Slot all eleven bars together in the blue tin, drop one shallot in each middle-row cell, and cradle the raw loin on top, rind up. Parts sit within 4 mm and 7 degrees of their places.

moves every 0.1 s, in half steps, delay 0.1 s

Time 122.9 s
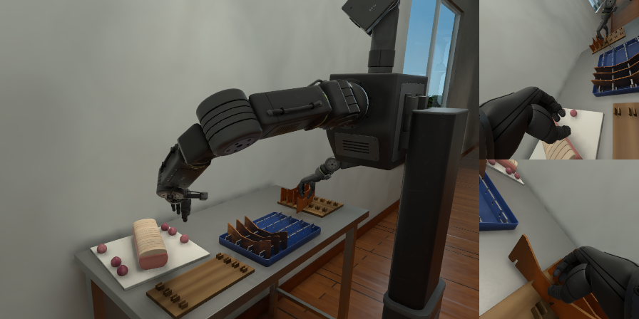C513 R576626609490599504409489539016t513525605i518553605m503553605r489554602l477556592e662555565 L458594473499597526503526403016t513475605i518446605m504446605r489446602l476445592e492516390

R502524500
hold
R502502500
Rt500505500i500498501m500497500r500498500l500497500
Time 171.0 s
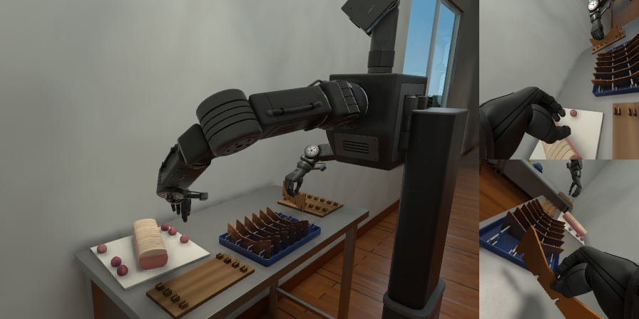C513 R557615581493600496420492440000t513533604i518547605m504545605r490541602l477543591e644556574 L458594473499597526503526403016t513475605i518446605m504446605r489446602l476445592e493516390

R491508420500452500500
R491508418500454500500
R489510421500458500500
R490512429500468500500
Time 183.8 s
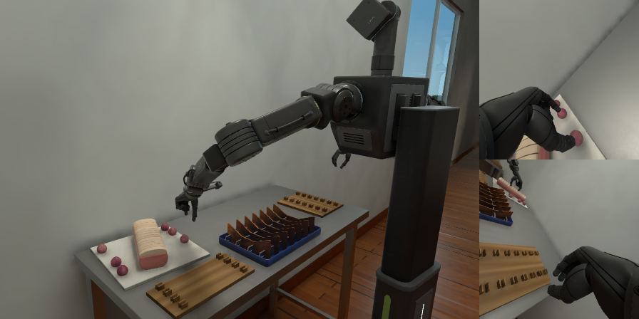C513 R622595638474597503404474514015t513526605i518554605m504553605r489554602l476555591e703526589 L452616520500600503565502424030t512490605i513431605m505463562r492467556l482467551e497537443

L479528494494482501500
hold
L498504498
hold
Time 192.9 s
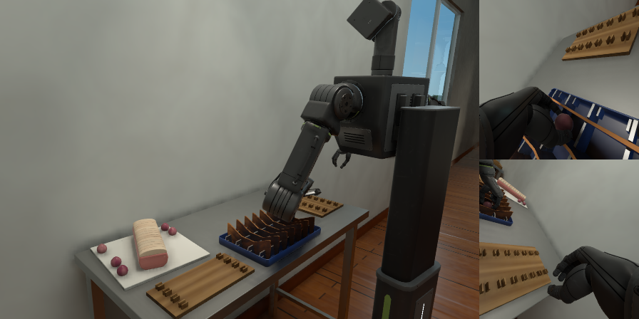C513 R622595638474597503404474514015t513526605i518554605m504553605r489554602l476555591e703526589 L549629554500600501536500407017t513481605i513441606m505462554r492465548l482465544e528578462

Lt500501500i500499500
Lt500502500i500498500
Lt500502500i500498500
Lt500504500i500496500
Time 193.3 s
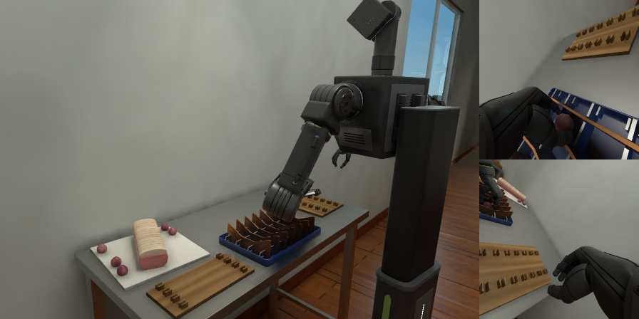C513 R622595638474597503404474514015t513526605i518554605m504553605r489554602l476555591e703526589 L549629554500600501536500407020t512483605i513439606m505462554r492465548l482465544e528578462

Lt500502500m500501504r500500502l500500501
Lm500501506l501502504
L500500498m500501506r500501505l500501503
Lm500500504
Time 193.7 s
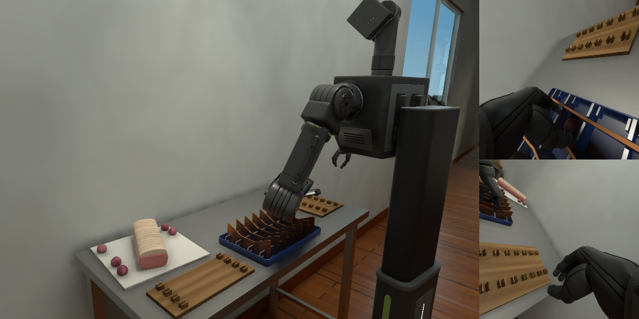C513 R622595638474597503404474514015t513526605i518554605m504553605r489554602l476555591e703526589 L549629554500600501536501407023t512485605i513436606m505463558r492465550l482466546e528578462

Lm500500503r500501504l500500501
Lr500500502l500500501
Li500500499
Lr500500501l500500501
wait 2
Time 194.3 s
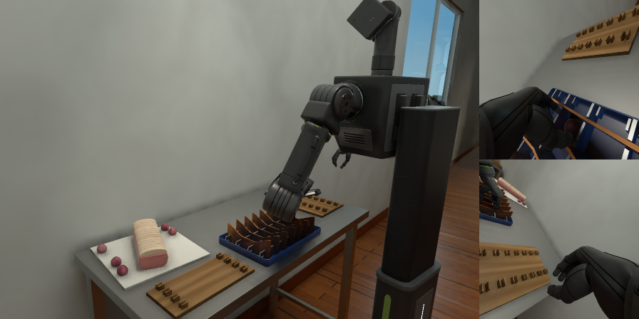C513 R622595638474597503404474514015t513526605i518554605m504553605r489554602l476555591e703526589 L549630554500600501536501407023t512485605i513436605m505464562r492466555l482466549e528578462

Ll501500501
hold
hold
Ll500501501
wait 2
L494476497500498500500t500505500i500496501e486494503
L486452495500496500500
L463428489500492500500t500504500i500496500
L435420486500490500500
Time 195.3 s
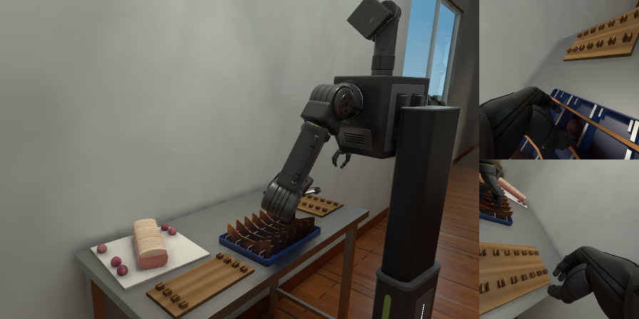C513 R622595638474597503404474514015t513526605i518554605m504553605r489554602l476555591e703526589 L547625554500600501538500407029t512489605i513432606m505463562r492466555l482467550e525576461

L406428480500484500500
L385446476500480500500
L373470473498474500500
L367484473498470500500
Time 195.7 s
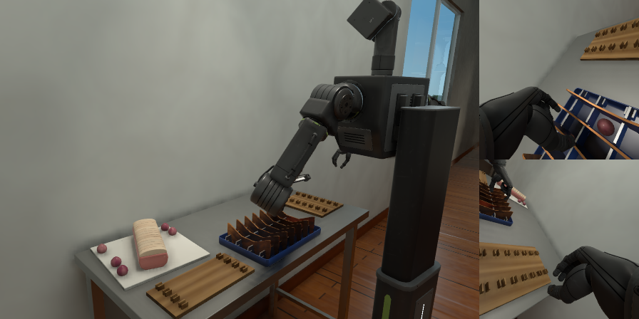C513 R622595638474597503404474514015t513526605i518554605m504553605r489554602l476555591e703526589 L532614551500600501547500411030t512490605i513431605m505463562r492466555l482467550e516569457

L365494474500466500500e460456475
L365496474500462502500e464460479
L365498472500458502500
L365498472500456502500
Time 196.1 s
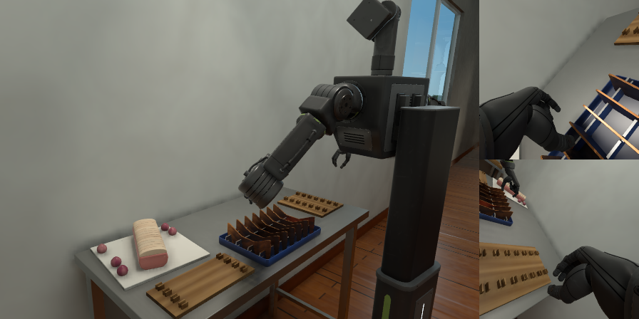C513 R622595638474597503404474514015t513526605i518554605m504553605r489554602l476555591e703526589 L508612546501600500563500423030t512490605i513431605m505463562r492466555l482467550e510562453

L365498472500454502500
L365500474498452502500
L365500474498454500500
L365500474500456500500
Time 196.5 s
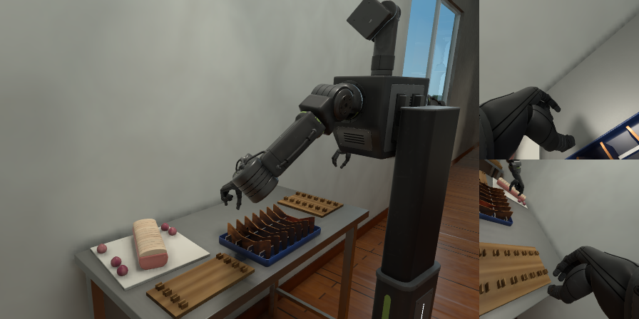C513 R622595638474597503404474514015t513526605i518554605m504553605r489554602l476555591e703526589 L485612542500600500582499443030t512490605i513431605m505463562r492466555l482467550e507560453

L367500473500462502500
L367500473500466502500
L367502473498470502500e479490532
L367506473498474502500
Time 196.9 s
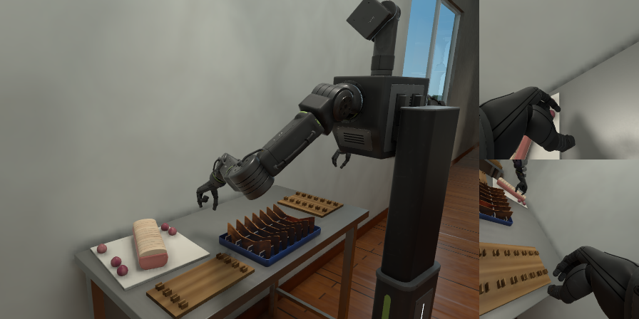C513 R622595638474597503404474514015t513526605i518554605m504553605r489554602l476555591e703526589 L462613538501600500593499463030t512490605i513431605m505463562r492466555l482467550e504558457

L371514473498480502500
L381524476500484502500
L410534480500490502500
L441538487500494502500
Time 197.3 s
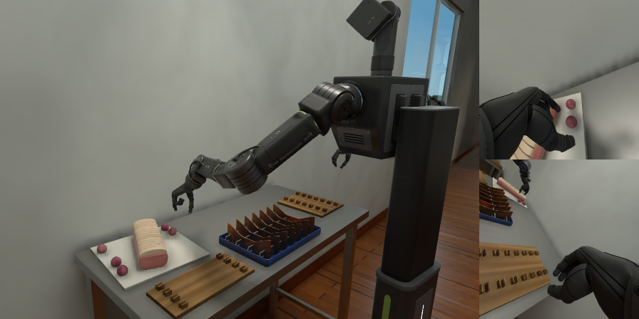C513 R622595638474597503404474514015t513526605i518554605m504553605r489554602l476555591e703525589 L440615534501600500597499474030t512490605i513431605m505463562r492466555l482467550e501557464

L471528492
L490516497500498502500
hold
hold
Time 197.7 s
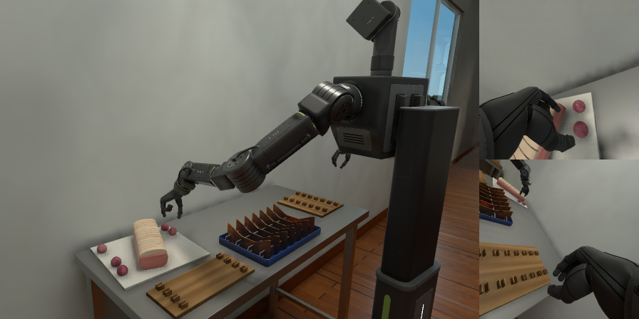C513 R622595638474597503404474514015t513526605i518554605m504553605r489554602l476555591e703525589 L435620532501600500597499476030t512490605i513431605m505463562r492466555l482467550e501558467

hold
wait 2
L504498500
hold
hold
